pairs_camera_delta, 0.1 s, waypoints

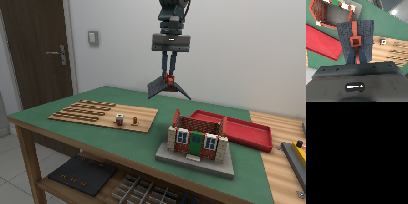R 47 -88 538, -5 94 33, -100 -3 -7, 11. Camera 305, 5 -94 -33

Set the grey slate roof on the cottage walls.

position x=+19 y=+8 z=-20 rotation rx=+0.9 ry=-16.2 rz=-5.7 grip=-2
